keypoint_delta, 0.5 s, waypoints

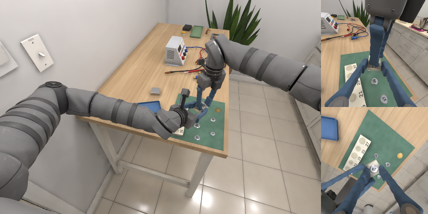R 190 492 489, 0 100 0, 89 0 45, 29. L 165 500 469, 62 42 66, 73 1 -68, 43. Camera 605, 0 72 69, 100 0 0

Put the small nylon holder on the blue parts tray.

R500500500511500505489500494 L500500500491500508509500492
